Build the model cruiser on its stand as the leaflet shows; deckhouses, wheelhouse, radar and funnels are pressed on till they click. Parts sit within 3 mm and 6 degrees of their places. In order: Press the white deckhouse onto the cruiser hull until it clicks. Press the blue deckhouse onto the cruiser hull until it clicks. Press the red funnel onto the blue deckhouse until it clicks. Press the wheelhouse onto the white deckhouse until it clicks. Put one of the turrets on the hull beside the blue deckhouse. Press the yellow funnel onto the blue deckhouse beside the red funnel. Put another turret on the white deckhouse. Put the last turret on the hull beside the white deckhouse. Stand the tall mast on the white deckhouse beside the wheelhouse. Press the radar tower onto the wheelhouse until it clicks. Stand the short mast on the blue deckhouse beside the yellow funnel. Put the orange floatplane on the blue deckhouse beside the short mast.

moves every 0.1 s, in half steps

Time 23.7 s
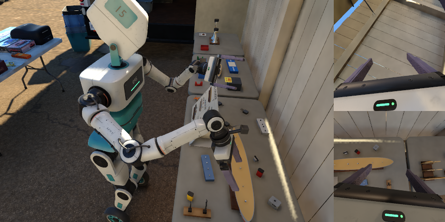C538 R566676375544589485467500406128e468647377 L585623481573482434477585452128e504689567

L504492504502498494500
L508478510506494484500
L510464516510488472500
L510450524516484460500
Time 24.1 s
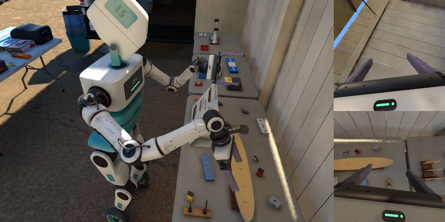C538 R566676375544589485467500406128e468647377 L587617484574475437494590457128e505688568

L508438528520480450500e510482520
L504426530524474440500e512478522
L494416530532470430500e512478520
L478410526538468420500e510476520
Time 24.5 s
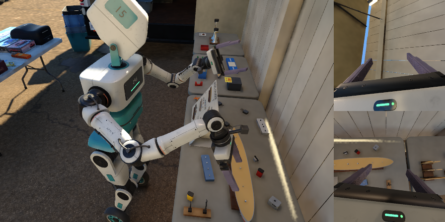C538 R566676375544589485467500406128e468647377 L586600490568453444545587481128e508684572

L464412518544464412500e510472522
L450422504550460406500e510470524
L436438490556458398500
L428462476562458394500
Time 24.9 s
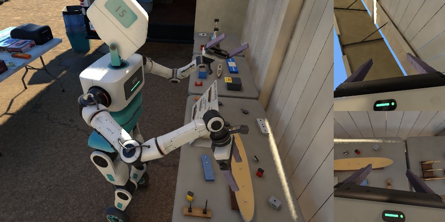C538 R566676375544589485467500406128e468647377 L574584490542435437591530529128e510677578

L428494462566458390500
L434528454572460388500e506464528
L450566452578462388500e504462530
L472600460582466390500e502460532
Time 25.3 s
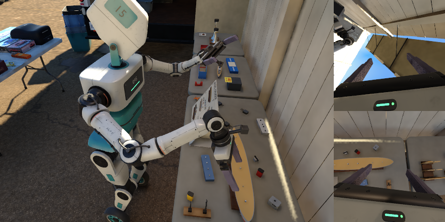C538 R565676375544589485467500406128e468647377 L562594480514455412561434544128e511669584

L498628478586470394500e500458532
L524650502590476400500e498458532
L546660534594482410500e496460530
L564660570596486420500e494462530
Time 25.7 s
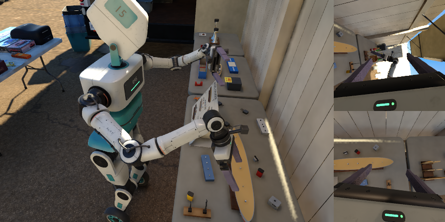C538 R566676375544589485467500406128e468647377 L569626484518512402492401486128e511660591

L572652602596490432500e492464528
L572636630592494446500e490466526
L568614648588496458500e490466524
L558594660584496470500e490474520
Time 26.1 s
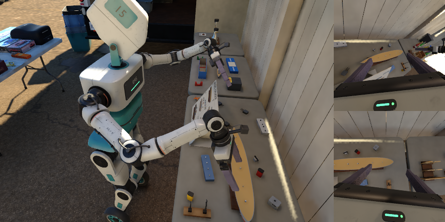C538 R566676375544589485467500406128e468647377 L584654514536562430461442428128e508653597

L544572660576494480500e490476518
L530552652566496488500e490480516
L516534638556496494500e492484512
L508522616546496498500e492490510
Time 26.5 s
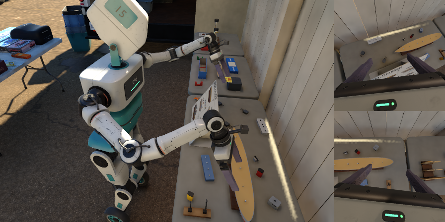C538 R566676375544589485467500406128e468647377 L590665546544583466460485410128e506649601

L502514592536496500500
L500510566526498502500
L498504538516498502500
L498502514
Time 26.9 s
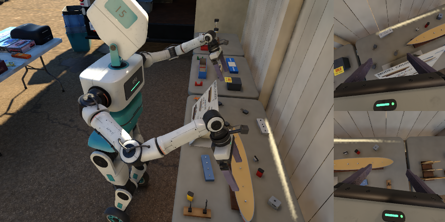C538 R566676375544589484467500406128e468647377 L590667559543588482461500408128e505646603

L500500502
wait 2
B500500501
B500500506
B500500514
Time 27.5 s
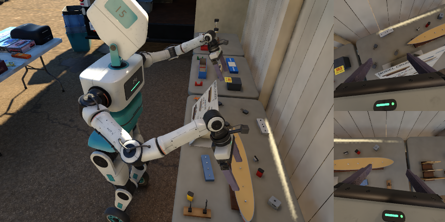C538 R566676376544589485467500406128e469647378 L589667560543588482462500407128e504646603

R500500502 B500500522
L500500502 B500500530
R500500502 B500500537
R502500502 L500500502 B500500544
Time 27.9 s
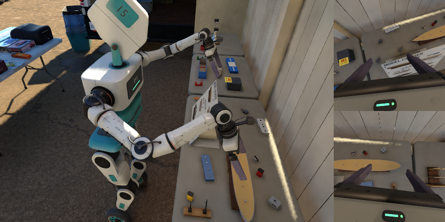C538 R576676390545589489476500403128e479647382 L583667574545588486470500404128e494646610

B500500551
L500500502 B500500558
R500500502 L498500502 B500500563
B500500568
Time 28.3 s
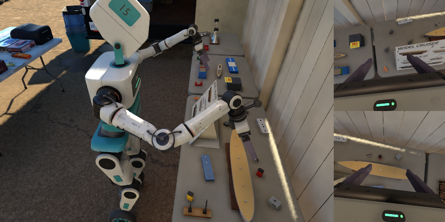C538 R592676418546589497493500400128e498647394 L566667602547588494487500401128e472646621

B500500572
B500500575
L499500502 B500500578
R500498500 B500500580
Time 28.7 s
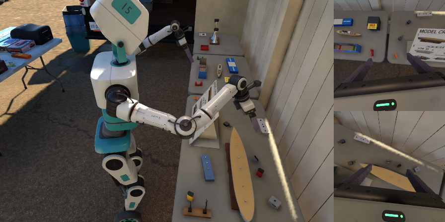C538 R603676454546589506513500401128e518647414 L542667628547588503507500400128e442646630

B500500581
B500500581
R500500500 B500500581
B500500580
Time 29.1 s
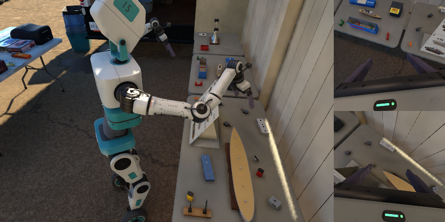C538 R608676500543589517537500407128e535647441 L504666654545588515532500405128e407646630

B500500577
B500500574
B500500570
B500500566
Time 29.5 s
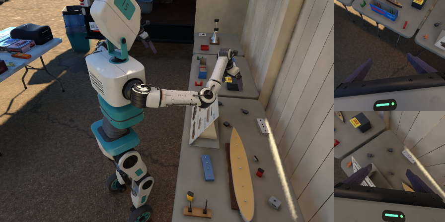C538 R601676544538589526558500418128e544647469 L464667669540588525553500415128e376646623

L502500499 B500500561
B500500555
R501500497 B500500549
B500500542
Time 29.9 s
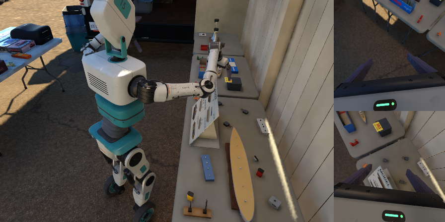C538 R589676576532589533572500430128e546647490 L432667674535588532568500426128e354646614

L502500499 B500500535
B500500527
R502500499 B500500519
L502500499 B500500511
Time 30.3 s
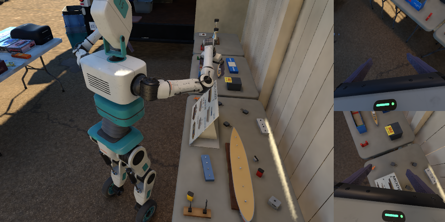C538 R580676592529589536578500438128e546647501 L414667674531588535575500433128e344646607

R501500497 L503500501 B501500504
R501500497 L503500501 B508500501
B519500500
B531500500
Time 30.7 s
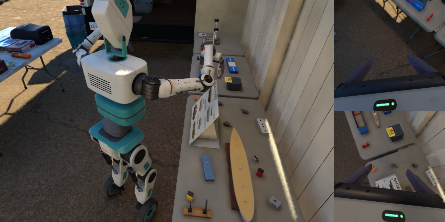C538 R581676596529588537579500439128e549647504 L414666676531588536576500434128e346646610

B542500500
B550500500
B557500500
B562500500
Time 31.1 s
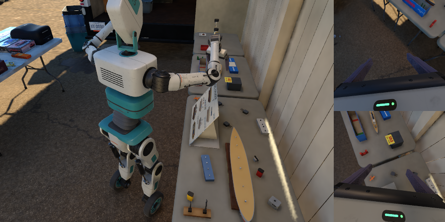C538 R593676613528589537579500439128e561647521 L427666694531588536576500434128e358646627

B564500501
B563500501
B561500500
B557500500
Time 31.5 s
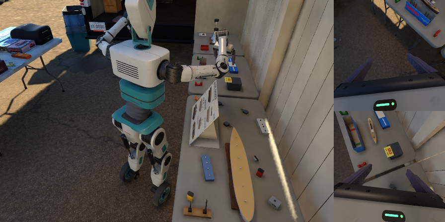C538 R610676636528589537579500439128e578647544 L443667717531588535576500435128e375646650

B551500500
B542500500
B532500500
B521500500
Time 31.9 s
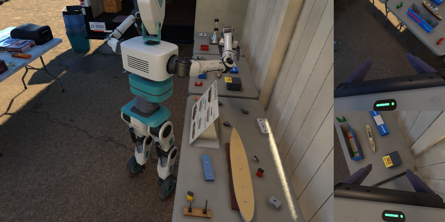C538 R621677652528589536579500439128e589647560 L455667733531588535576500435128e386646665

B509500500
B501500498
B499500494
B500500489
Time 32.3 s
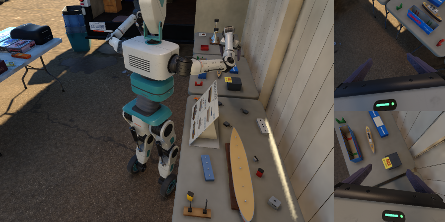C538 R623676652529589536579500438128e590647561 L457666734531588535575500434128e389646668

B500500483
B500500478
R501500497 L501498497 B501500473
R501500497 B501500468
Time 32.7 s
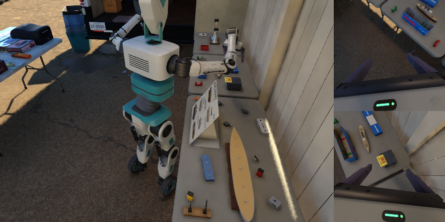C538 R629676642531589534574500433128e591647553 L469666734533588533571500429128e396646672

B500500463
B500500458
L500500500 B500500454
B500500450
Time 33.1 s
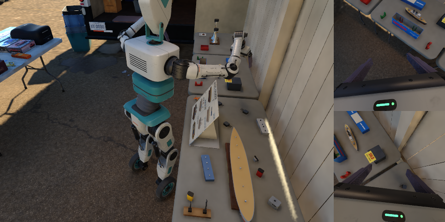C538 R639676620535589530565500424128e590647537 L492667732537588529561500421128e412646680

L502500499 B500500445
R501500497 B500500441
L502498499 B500500438
B500500434
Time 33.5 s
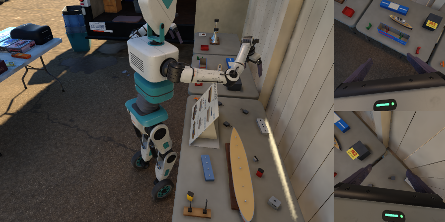C538 R648676593539589525553500415128e585647514 L519667726541588523548500412128e436646688

B500500431
B500500428
B500500426
L501500498 B500500423
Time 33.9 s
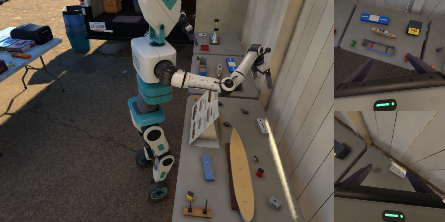C538 R652676547544589514531500405128e573647489 L560667708545588512525500403128e466646691

B500500421
B500500419
B500500418
R498500499 B500500417
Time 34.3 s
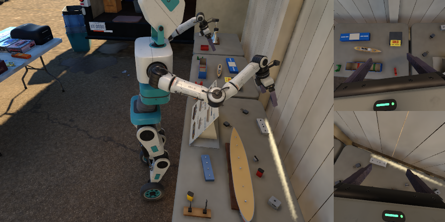C538 R644676501546589503506500400128e554647465 L595667679547588500501500400128e500646687

B500500416
B500500415
B500500415
B500500415
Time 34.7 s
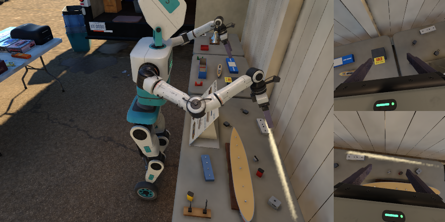C538 R624676457545589491480500402128e528648445 L623667641545588488475500403128e533646673

B500500416
B500500417
B500500418
B500500419
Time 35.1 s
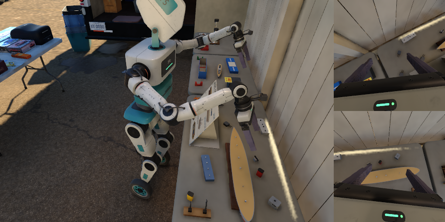C538 R594676419542589480456500410128e498648432 L641667598541588477451500413128e562646652

B500500421
B500500423
B500500425
B500500428
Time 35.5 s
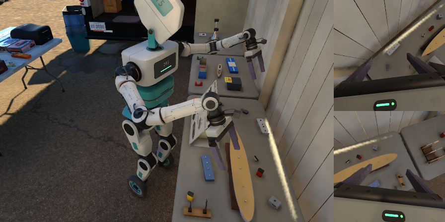C538 R559676392536589470436500423128e468648428 L646667555534588468432500427128e582646626

B500500431
L501500502 B500500435
B500500438
B500500442
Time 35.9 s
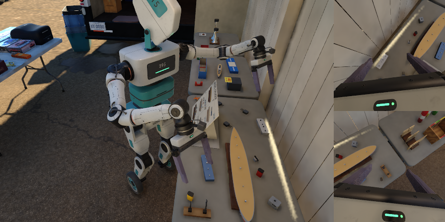C538 R524676377529589464422500438128e442648430 L643667519527588462418500442128e595646601

R502500499 B500500446
B500500450
B500500454
R501500502 L500500503 B500500458
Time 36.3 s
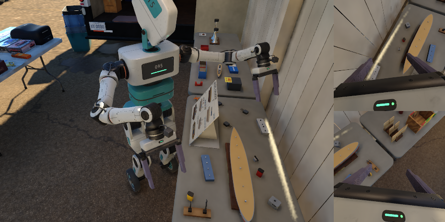C538 R496676370523589460413500451128e424647435 L635667491521588458410500456128e600646580

B500500463
B500500468
B500500473
R501500501 B500500478
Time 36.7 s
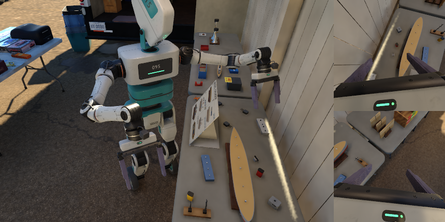C538 R477676368519589458408500460128e412648440 L628667475516588456406500465128e602646567

L501500501 B500500484
R503500500 L503500503 B500500489
B500500494
hold
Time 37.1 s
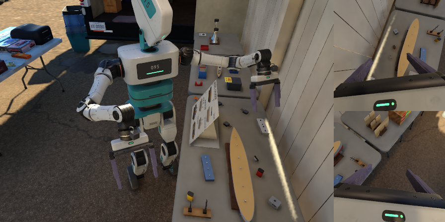C538 R470676367517589457407500464128e408647442 L625667469515588455405500469128e603646562

hold
L509508505
L522520511
L541536520502502501500
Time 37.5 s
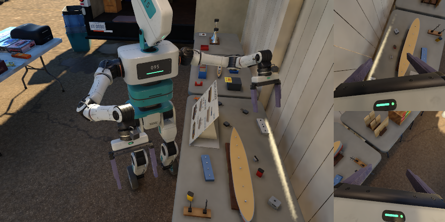C538 R470676367517589457407500464128e408647442 L627669470515588455405500469128e603647564

L556550530504506501500
L566560536506510502500
L569564539507510501493
L568564543507510501500
